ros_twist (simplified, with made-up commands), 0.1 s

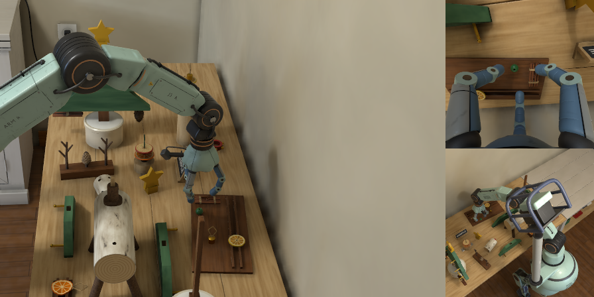R 552 178 78, 0 1 -100, 59 81 1, 60, tips 0 -38 146, 33 19 147, -33 19 146. Base. Camera 312 -1148 1147, 18 80 -57, 98 -16 8

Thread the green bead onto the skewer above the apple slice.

twist: {linear: {x: 0.014, y: -0.031, z: -0.043}, angular: {x: 0.00, y: 0.00, z: 0.00}}
gripper: {position: 0.061}
thumb: {thumb_x: 0.000, thumb_y: 0.000, thumb_z: 0.000}
index: {index_x: 0.000, index_y: 0.000, index_z: 0.000}
middle: {middle_x: 0.000, middle_y: 0.000, middle_z: 0.000}
cmd_vel: {linear: {x: 0.000, y: 0.000}, angular: {z: 0.00}}
